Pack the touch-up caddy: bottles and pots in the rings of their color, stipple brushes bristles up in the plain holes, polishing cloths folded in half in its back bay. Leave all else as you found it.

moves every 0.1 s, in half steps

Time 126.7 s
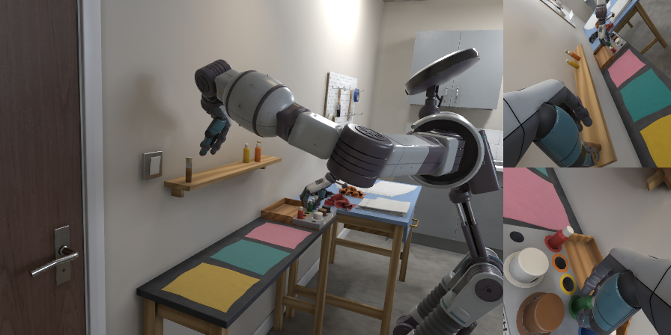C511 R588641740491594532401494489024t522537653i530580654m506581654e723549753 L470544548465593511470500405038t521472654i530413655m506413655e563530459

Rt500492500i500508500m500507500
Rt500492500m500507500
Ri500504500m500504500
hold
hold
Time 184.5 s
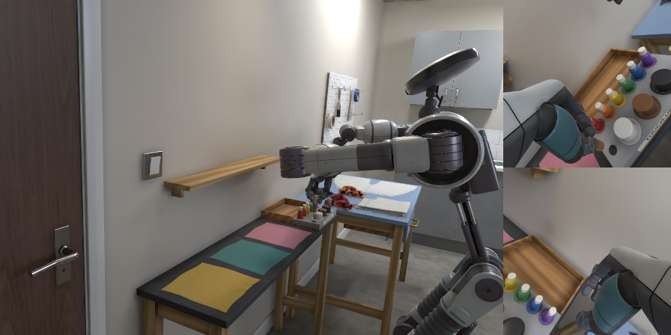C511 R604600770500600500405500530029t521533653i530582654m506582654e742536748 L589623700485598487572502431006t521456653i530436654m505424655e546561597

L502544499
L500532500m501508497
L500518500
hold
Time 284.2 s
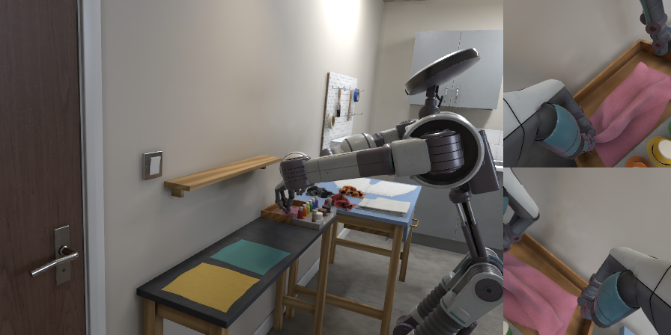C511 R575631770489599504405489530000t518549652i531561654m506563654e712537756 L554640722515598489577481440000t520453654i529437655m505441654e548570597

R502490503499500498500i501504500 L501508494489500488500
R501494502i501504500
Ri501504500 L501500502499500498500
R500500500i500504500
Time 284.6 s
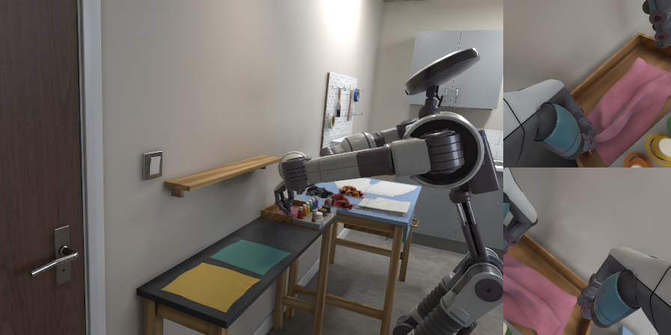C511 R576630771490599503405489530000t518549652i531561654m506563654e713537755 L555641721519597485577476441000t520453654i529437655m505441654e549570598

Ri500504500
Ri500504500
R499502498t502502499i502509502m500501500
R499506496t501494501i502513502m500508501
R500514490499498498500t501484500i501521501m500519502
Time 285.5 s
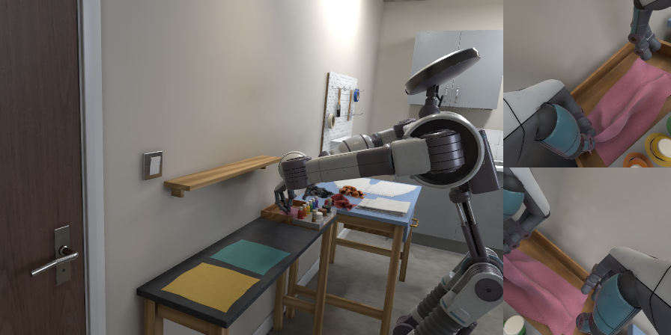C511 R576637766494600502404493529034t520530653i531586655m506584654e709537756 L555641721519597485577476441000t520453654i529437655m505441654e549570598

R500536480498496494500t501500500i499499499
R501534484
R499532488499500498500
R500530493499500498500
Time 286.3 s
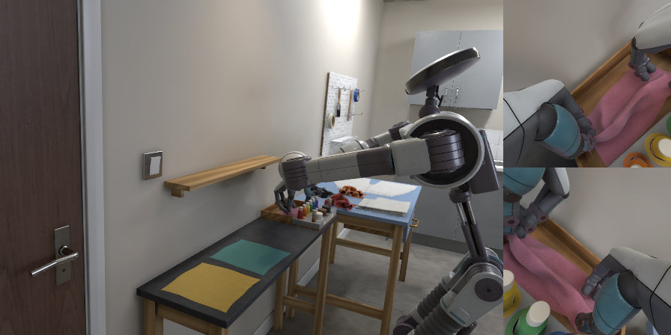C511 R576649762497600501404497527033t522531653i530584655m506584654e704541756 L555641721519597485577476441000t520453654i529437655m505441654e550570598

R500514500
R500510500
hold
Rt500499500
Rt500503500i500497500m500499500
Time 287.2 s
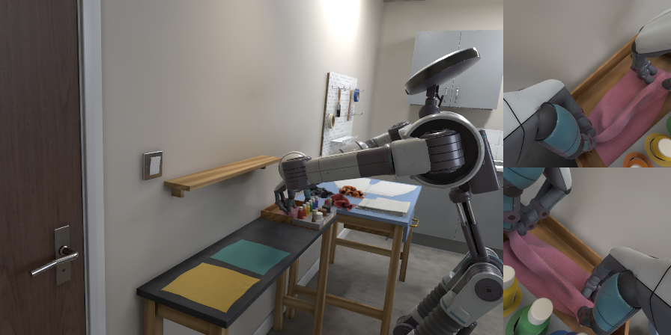C511 R576651762497600501404497527011t522545650i529574652m506579653e703542756 L555641721519597485577476441000t520453654i529437655m505441654e550570598

Rt502517494i500489496m500492498
hold
Rt501511496i500490497m500497499
Rt501512496i500489497m500497500
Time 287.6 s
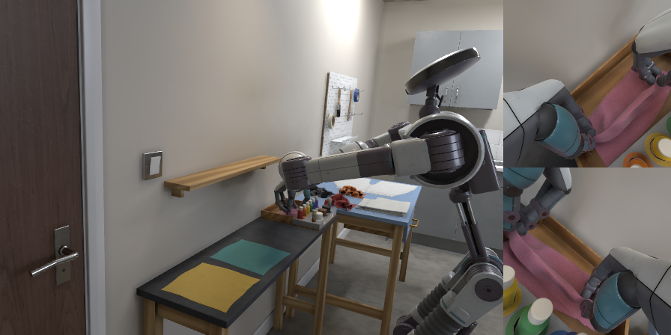C511 R576651762497600501404497527000t523553648i529571652m506572651e703542756 L555641721519597485577476441000t520453654i529437655m505441654e550570598

Rt501513496i500488497m500496500
Ri500487496
Rt502515494i499485495m500495499
Rt502516494
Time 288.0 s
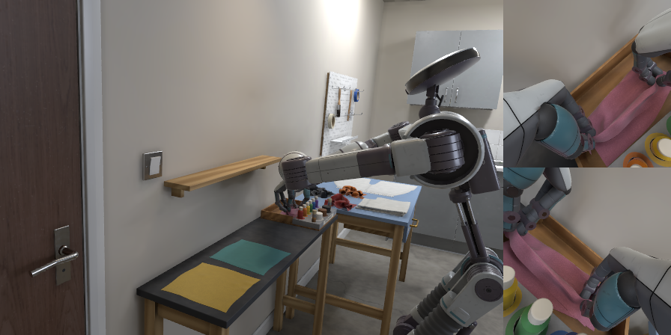C511 R576651762497600501404496527000t523553649i530571653m506569652e703542756 L555641721519597485577476441000t520453654i529437655m505441654e550570598

Ri499484495m500496499
Rt502517493i500484494m500496499
Rt502518493i500483494
Rm501496499
Rt502519493
Rt502520492i500482493m501496499
Rm500495498
R501498502 L500498500501500502500
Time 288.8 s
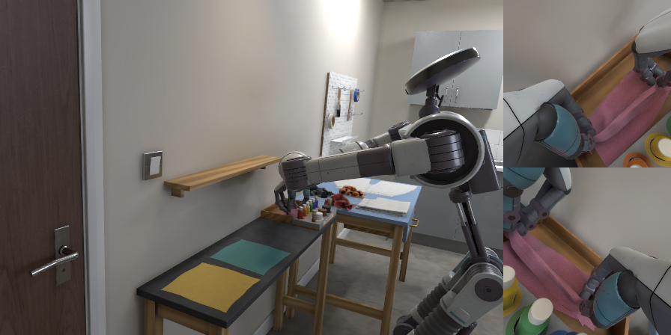C511 R576651762497600501404497527000t523552651i531570654m506566652e703542756 L555641721519597485577476441000t520453654i529437655m505441654e550570598

R501492502501500502500i498481493 L500494500503500505500
R500482503502500503500t502521491 L500490500506500508500e491490491
R501472504502502506500 L500486500509500513500e489488488
R499464506502502506500i499481492m500496498 L497482500513500518500e488490484
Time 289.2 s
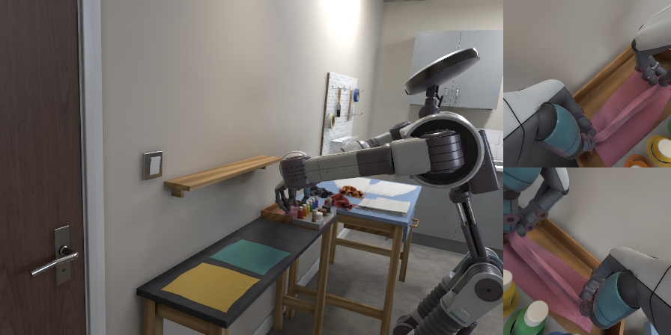C511 R576647763494600502404494528000t522552651i529569654m506564652e705541756 L554639722514598489578483440000t520453654i529437655m505441654e548569597

R500458507503502508500 L497478500515500521500e488494479
R500454507501502509500 L498476501516500523500e489494481
R501456509501502509500t503522491 L498478501519500523500e490496483
R499456508501502509500 L498478501518500522500e491496484
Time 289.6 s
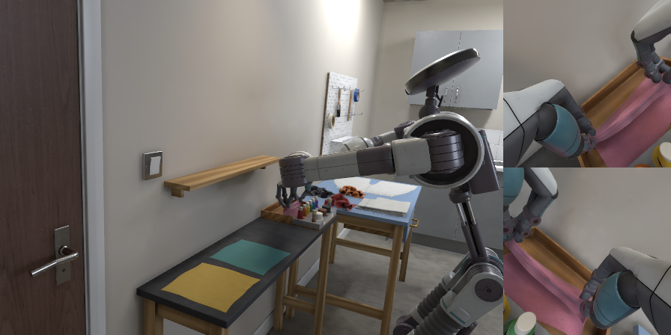C511 R575638765488599503405488529000t522552651i529569654m506564652e711540756 L553635723498600502579503439000t520453654i529437655m505441654e546567593

R500462507503502508500m501496498 L498484501514500520500e495498489
R501472504502502506500 L501488502510500515500e497500495
R501480504i500480492 L500490500507500510500
R501490504501500502500 L500496500503500505500
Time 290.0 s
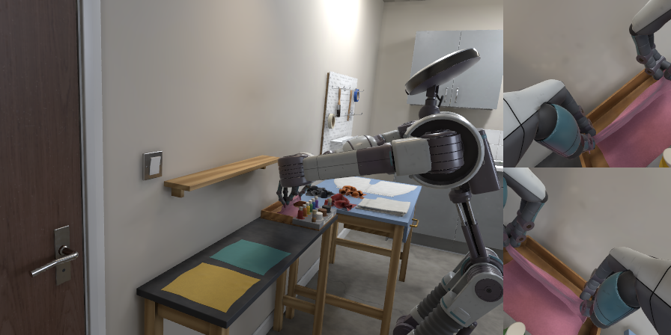C511 R575632766484599505406484530000t522552651i529570655m506564652e715539755 L553631723487599510578516440000t520453654i529437655m505441654e545567591

R498496501501500502500m500495498
R500500500
hold
Rt503523491
hold
Rt503523490
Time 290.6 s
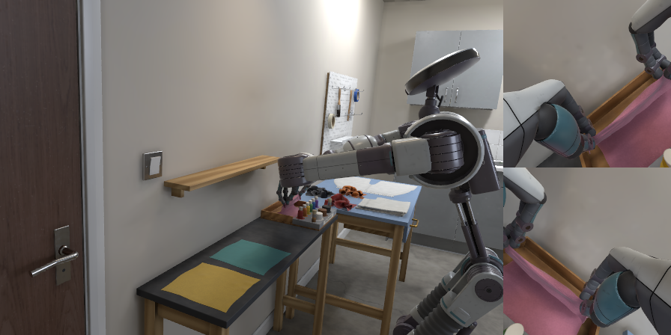C511 R575631766484599505406483530000t522552652i529570655m506564652e715539755 L553631723486599511578517440000t520453654i529437655m505441654e545567591

Rt503523490i500479491m501494497 L499498498
R503496500501500502500 L502494499501500502500
R504488499501500504500 L503488498502500503500
R508480497502500506500 L507482495503500505500
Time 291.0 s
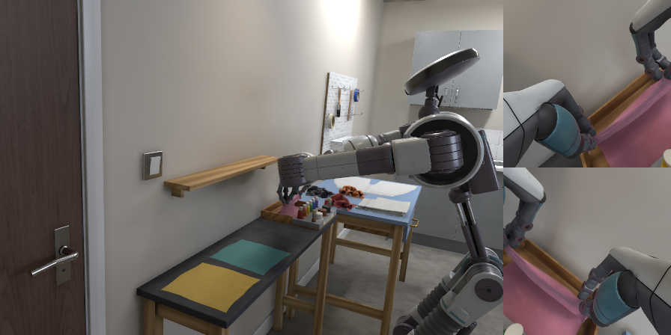C511 R576630766482598506406481530000t523552652i533569655m506564652e717539755 L553630723485598512578519440000t520453654i529437655m505441654e544567591

R509474496502500506500 L508474494505500507500
R513468494501500509500 L513468494506500508500
R514460492504500512500 L514460492507500510500e495482496
R519454492505500514500 L517454493508500511500e492478496
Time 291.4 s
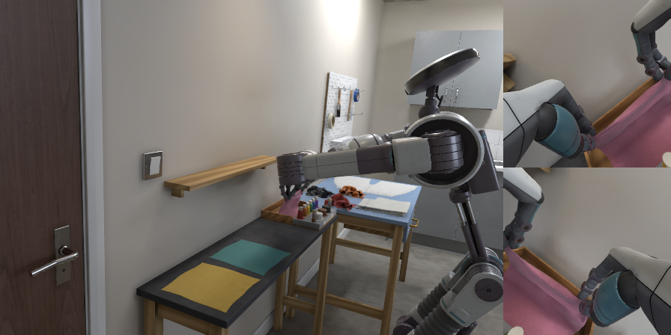C511 R578622765475596508408474529000t523552652i533569655m506564652e723539754 L555622722479596516576527441000t520453654i529437655m505441654e543565590

R519446492503500515500 L519446492509500513500e492476496
R519448492503500515500 L520448490508500511500e493482497
R516444491503500515500 L519446492508500511500e493478497
R517450490503500510500 L516450491507500510500e494478499
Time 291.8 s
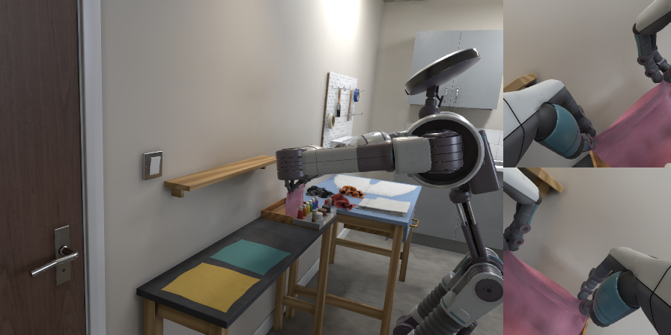C511 R581611763465593511411464529000t523552652i533569655m506564652e733539751 L559611720471593523574537443000t520453654i529437655m505441654e542560589

R514450492503500510500 L513448491506500508500e496476498
R513448491503500508500 L511446492505500507500e496476498
R513448491502498506500 L512448489503500505500e494476499
R513448491501500504500i496480492 L512448489502500503500e494474499
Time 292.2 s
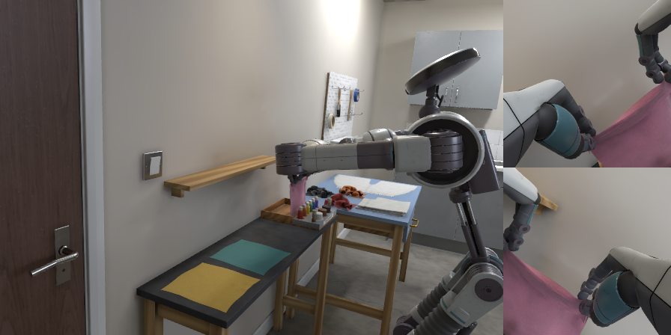C511 R584600761461591512413459528000t523552652i533569655m506564652e740538749 L561600718467591526572542444000t520453654i529437655m505441654e541556588

R510446490 L510446490e494472499
R506444488501500502500 L508444487501500502500e495470496
R504450482t502524490 L503452480e492474489
R496456471i497480491 L496456471
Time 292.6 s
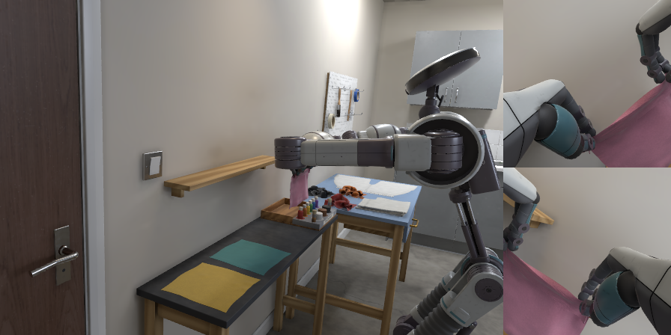C511 R585589758460591513414458528000t523552652i532569655m506564652e744537747 L563589715466590527571543445000t520453654i529437655m505441654e539550587

R491466460 L491466463
R485478454 L483478456
R478488452499500498500i499479491 L477488450499500498500e484488453
R474496447 L473496445498500497500e482490444
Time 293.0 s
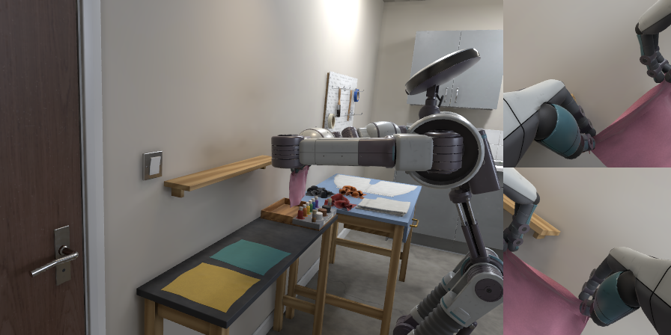C511 R582585748460591513414458528000t523552652i532569655m506564652e741536748 L559585705467591526572542445000t520453654i529437655m505441654e536547578

R471500442499500496500 L471498442498500497500e483492438
R468500434499500496500t502524489m500494497 L469500436498500497500e485496430
R466500428499500496500 L466500428497500495500e485494420
R464500425499500496500 L464500425497500495500e487496416
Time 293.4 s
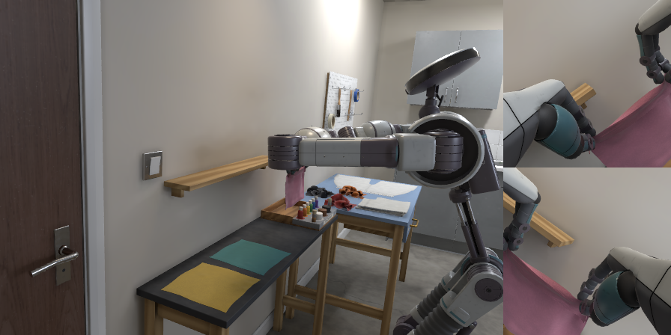C511 R575585735463592512412461528000t523552652i533568655m505563652e731535752 L553585692469592525573539444000t520453654i529437655m505441654e532546564

R463502423498498494500e428486517 L463502423495500496500e488496415
R463500423498500494500 L463502423495500496500e492494413
R463498423499500496500 L463500423497500495500e495492410
R464500425499500496500 L463498423e499492410
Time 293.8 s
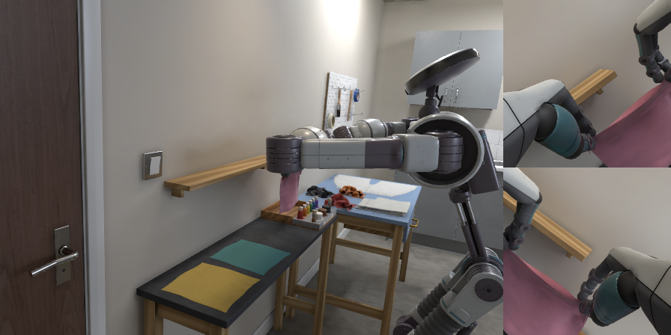C511 R567585719466593511411464528000t523552652i533568655m505563652e716533755 L545585676472593522574536443000t520453654i529437655m505441654e530545545

R465502427498500494500 L465502427498500497500e503494412
R467498430 L466500431497500495500e506492415
R471500435499500496500 L469500436497500495500e508492421
R477506440498500494500 L476504439497498495500e509494430
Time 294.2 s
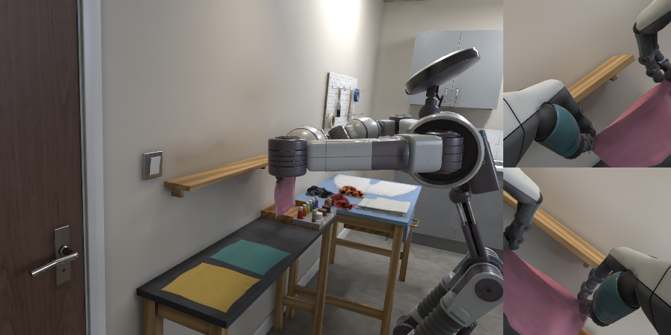C511 R561586705469595510410467529000t523552652i533568655m505563652e699531756 L538586662474594521575533442000t520453654i529437655m505441654e531544528

R481504442497500492500 L483502441495498493500
R494510443496500488500 L494508443493500490500
R505514445497500485500 L505514445489500488500
R520518452494500482500 L518518450487500485500
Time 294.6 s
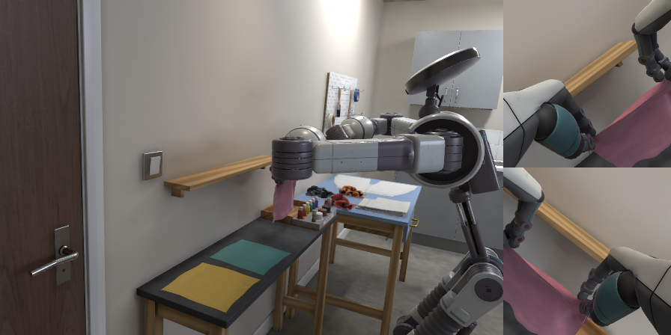C511 R560588693477597507408476530000t523552652i533568655m505563652e687529756 L538588650481597515577525441000t520453654i529437655m505441654e533543515

R531520458492500479500 L531522458487500482500e505488477
R539524465494500477500 L539524465486500480500
R541524468494500477500 L541524471484500482500
R541524471494498477500e489490498 L542522473484500482500
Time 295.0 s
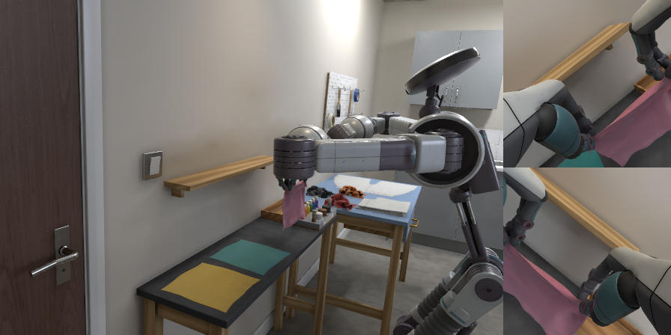C511 R569593685492600502405492531000t523553652i533568655m505563652e682528755 L546593642493600505579509439000t520453654i529437655m505441654e534541512

R537522473494498477500e490488500 L540522474484500482500
R534520476493500480500e489492498 L534520476488500484500
R531518478494500482500 L529518479490500485500
R524514483495500486500 L523514484492500489500
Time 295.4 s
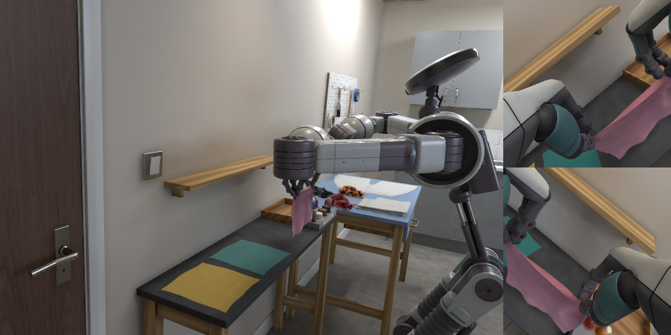C511 R576597679505600498405506530000t523553652i533568655m505563652e680527755 L553597637504600497579495439000t520453654i529437655m505441654e534542512

R518512487497500490500 L520512486491500491500
R514510492499500491500 L513510491494500495500
R509504496 L508504494497500495500
L503502498
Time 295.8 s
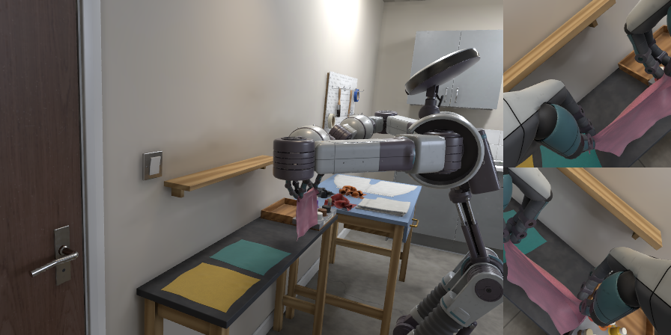C511 R579599678510599497405510530000t523553652i533568655m505563652e679527755 L556599635508599494579490439000t520453654i529437655m505441654e534542512

hold
R500500500
hold
hold
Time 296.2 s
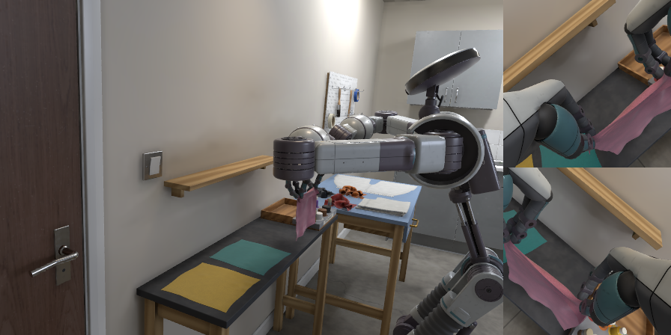C511 R579599678510599497405510530000t523553652i533568655m505563652e679527755 L556599635508599494579490439000t520453654i529437655m505441654e534542512

hold
hold
hold
hold
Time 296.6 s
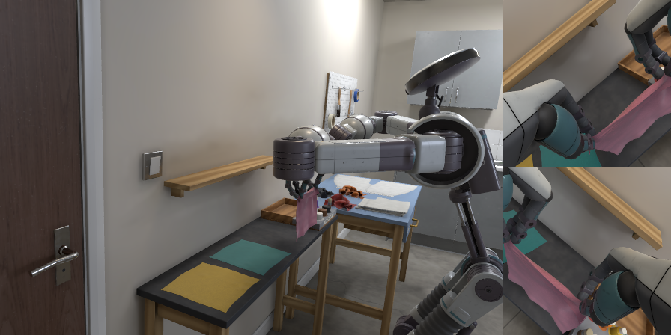C511 R579599678510599497405510530000t523553652i533568655m505563652e679527755 L556599635508599494579490439000t520453654i529437655m505441654e534542512

hold
hold
hold
hold
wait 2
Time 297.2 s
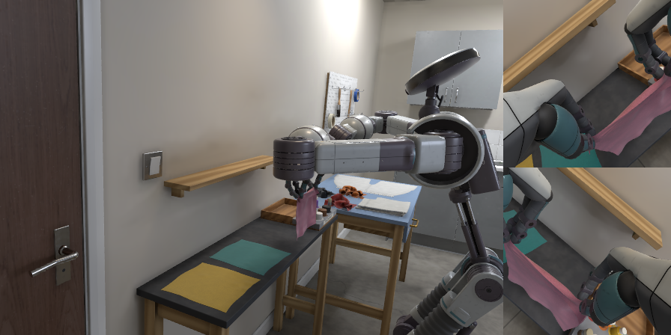C511 R579599678510599497405510530000t523553652i533568655m505563652e679527755 L556599635508599494579490439000t520453654i529437655m505441654e534542512

R500506500 L499506498
R499514498 L499512496
R498522497 L498522494
R497526495 L495528493e503508490
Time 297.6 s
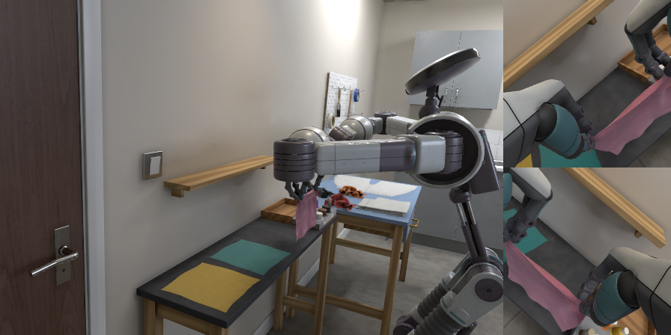C511 R578601677510599497405511530000t523553652i533568655m505563652e678528755 L556601635508599494579490439000t520453654i529437655m505441654e534544511

R495530493 L495532493
R494532495 L494530495
R488528501e486508498 L488528501
R483520507e489504498 L480522507
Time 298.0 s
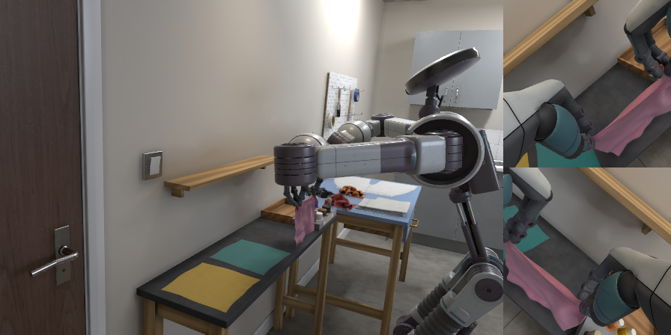C511 R577607676510599497405511530000t523553652i533568655m505563652e675531754 L554607634508599494579490439000t520453654i529437655m505441654e534546510

R476516515e492504499 L475516513501500502500
R473514517500500503500e493506497 L473514514
R473514517 L472514515
R474516516 L473516514501500502500
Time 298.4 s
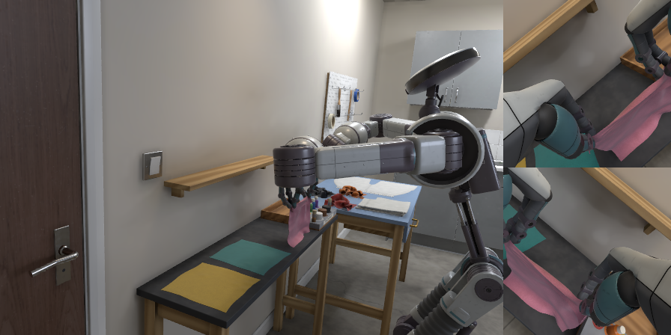C511 R572611680509600497405510530000t523553652i534568655m505563652e673532754 L549611637508600494579490439000t520453654i529437655m505441654e534548511

R473516514501500502500 L473516514
R476518515 L475518513502500503500
R476522515502500503500 L475524513
R474528516 L475528513
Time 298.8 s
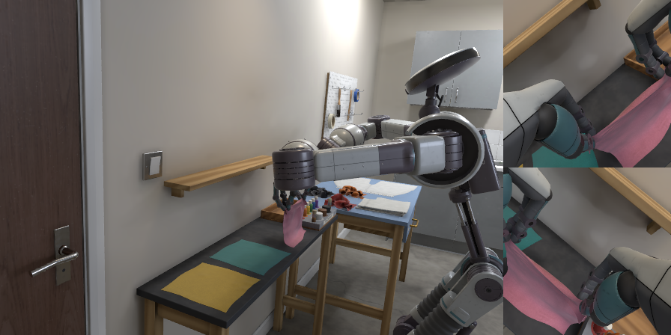C511 R566614683508600498405509530000t523553652i534568655m505563652e671534753 L544614640506600495579492439000t520453654i529437655m505441654e534550513

R472532515501500504500 L472534515501502502500e499510508
R468534518e486512498 L468536518502502503500e499510508
R467536519e486512498 L467536519502500503500
R465536520501500504500e484514494 L467534516502500503500
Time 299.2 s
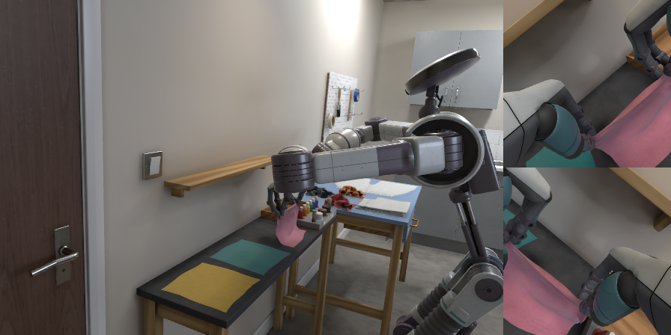C511 R560621686507600498405507530000t523553652i533568655m505563652e668537753 L538621643505600496579493439000t520453654i529437655m505441654e534553515

R467538519 L466536517502500503500
R468536518 L467538516
R468536518502500503500 L468538518502500503500
R468536520 L467536519
